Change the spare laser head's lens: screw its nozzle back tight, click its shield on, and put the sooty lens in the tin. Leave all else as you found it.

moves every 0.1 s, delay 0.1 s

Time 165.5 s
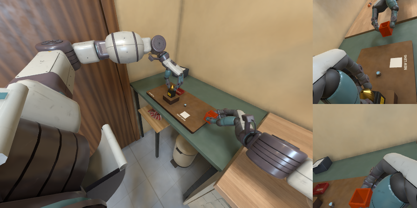C542 R568596336451557566580499559034t522529653i529584654m505583654e635563187 L524591396499600499403499523018t522463653i534424655m510425654e396537367

L500499498500463500500
L500499498500463500500
L501500498501463500500
L500500498501463500500
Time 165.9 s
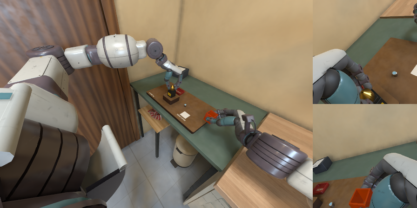C542 R568596336451557566580499559034t522529653i529584654m506583654e635563187 L524591396500600499405499470018t522463653i534424655m509426654e390541363

L501500498500462501500
L501500498500460501500
L501500498500457501500
Re500501500 L501501498500455501500e533482518
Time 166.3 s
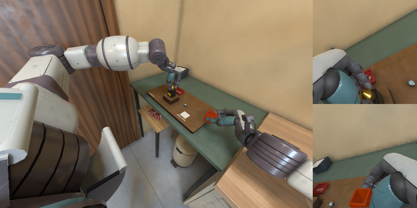C542 R568596336452557566580499559034t522529653i529583654m506583654e635563187 L524590397500600499434500425018t522463653i534424655m509426654e392540365

L501501499500453502500
L501501499500449502500
L502501499500447502500
L502501499500447502500e561471519
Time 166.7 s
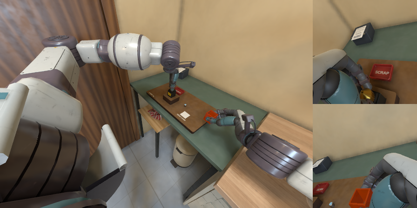C542 R568596336452557566580499559034t522529653i529583654m506583654e635563187 L524590397501600500495500400018t523464653i534424655m509426654e407532372

L501501500500447502500
L501501500499447502500
L501501500499447502500e551484509
L501501500499447502500e547473504
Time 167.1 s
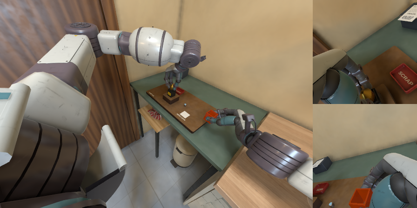C541 R568595336452557566580499559034t522529653i529583654m506583654e635563187 L524589396502600500565499424018t523464653i534424655m509426654e428523379

L501500500499450502500e539470500
L500500500499467502500
hold
L500500501500498501500
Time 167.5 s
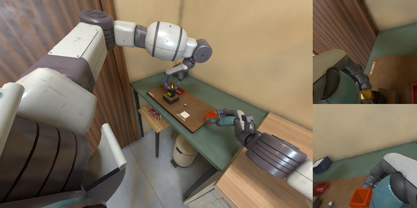C541 R568596336451557566580500559034t522529653i529583654m506583654e635563187 L524590396500600500598500478018t523464653i534424655m509426654e442515379

L499500500500500500500
L500500500t504463486i497522492m498517492
Lt503469489i497518493m498514493
Lt502477493i497514496m499511496
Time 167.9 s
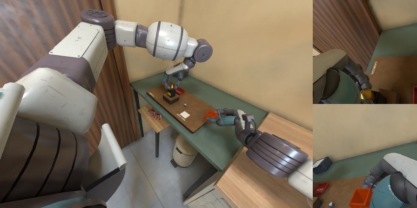C542 R568595336452557566580499559034t522529653i529583654m506583654e635563187 L524590396500600500598500480018t523463653i535424655m509426654e443515379

Lt501492498i498505499m501503499
L500499500500501500500t501500500i499500500m501499500
L500499500500500500500t501500500i500499500e501495499
L500500500500499500500t500500499m500499500e501495499
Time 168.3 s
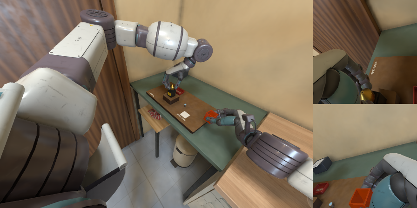C542 R568595336452557566580499559034t522529653i529583654m506583654e635563187 L524590396500600500598500479022t523466653i534423656m509425655e443515379

Lt500500499i500499499e502499500
L500500500500504500500t500502499i499497499m501497499
L500500500500522500500t500504500i499493499m501491499
Rt501529492 L499500500500541500500t499506500i499492500m500488499e476500497
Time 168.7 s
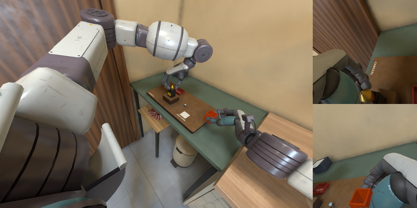C542 R568596336452557566580499559034t522529653i529583654m506583654e635563187 L524590396500600500597500476026t523468653i534420655m509422654e443514379

L499500499500552499500t499502501i500495500
L500499499500555499500i500499500m499497500
L500500499500555499500t499498500m500502501e447526493
L500500499500555499500e441536490
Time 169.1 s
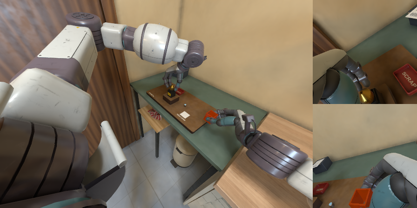C541 R568595336451557566580499559034t521529653i529583654m506583654e635563187 L524590396499600499549500413036t522470653i533414655m509413654e426519377

L499501500500554499500
L499499500500553498500
L500499499500552498500
L500499499500550498500
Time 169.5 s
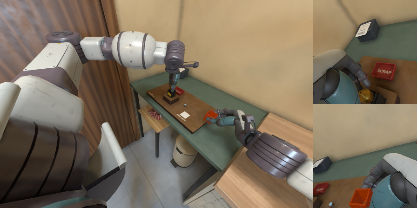C542 R568596336451557566580499559034t521529653i529583654m506583654e635563187 L524590396498600499485499401034t522470653i533415654m509415655e408530373

L500499500500547498500
L499500501500544498500
L499500501499542498500
L500500500499540498500
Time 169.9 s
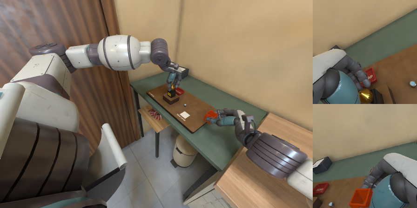C542 R568596336452557566580499559034t521529653i529583654m506583654e635563187 L524590396498600501428499431034t522470653i533415654m509415655e393539365

L501499500499539498500
L500499501499538498500
L500499501499538499500
L500500501499538499500
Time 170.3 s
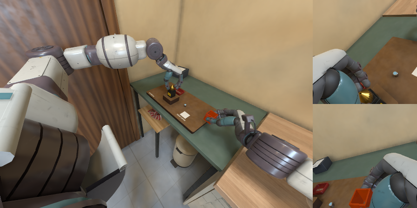C542 R568596336452557566580499559034t521529653i529583654m506583654e635563187 L524590396499600501402500479034t522470653i533415654m509415655e389541363

L501500501499539500500
L501500501499540500500
Re500501500 L501500500499543500500e531485517
L501500500499546500500
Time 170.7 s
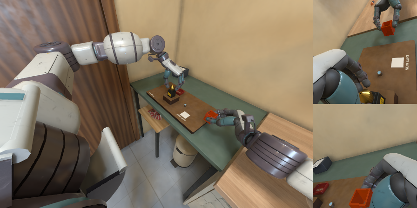C542 R568596336452557566580499559034t521529653i529583654m506583654e635563187 L524590396500600501406500534034t522470653i533415654m509415655e396538367

L501499500499550500500
L501501500499553501500e553481520
L501501500500555501500
L501499500500555501500e557482516
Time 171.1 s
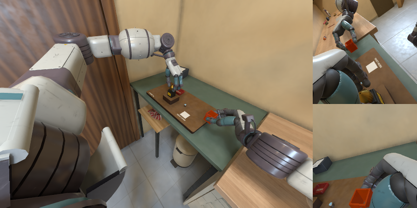C542 R568596336452557566580499559034t521529653i529583654m506583654e635563187 L524590396501600500451500587034t522470653i533415654m509415655e413531374

L501500500500555501500
L501500500500555502500e551484509
L501501499500555502500e546484506
L501499499500551502500
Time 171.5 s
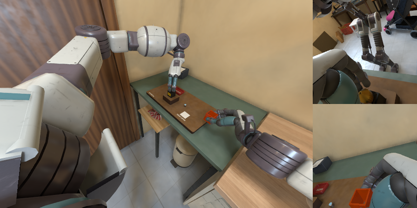C542 R568596336452557566580499559034t521529653i529583654m506583654e635564187 L524591396501600500526500597034t522470653i533415654m509415655e433526380

L500499499500533502500
hold
hold
hold
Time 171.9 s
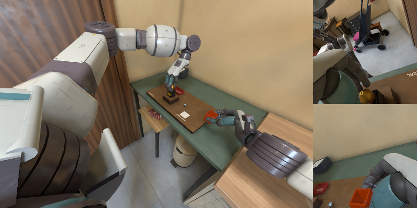C542 R568596336452557566580499559034t521529653i529583654m506583654e635564187 L524590396500600500561500580034t522470653i533415654m509415655e442523381

L500501501t500499500i500501500m500502500
L501501501t500496500i500505500m500505500
L501501501500499500500m500505500
L500500501500498500500t500496500i500505500m500506500
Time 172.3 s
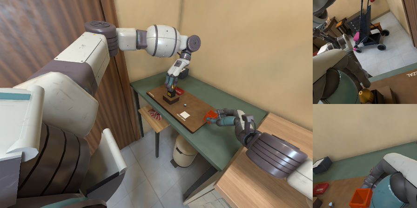C542 R568596336452557566580499559034t521529653i529583654m506583654e635564187 L524591396500600500560501580029t522468653i533417655m509418655e443523381

L499500501500497500500t500497500i500505500m500506500
L499500500500496500500t500497500i500505500m500506500
L500500500500492500500t500501500i500505500m500500499
L500500500500486500500t500495499i500502499m499503498e493499499
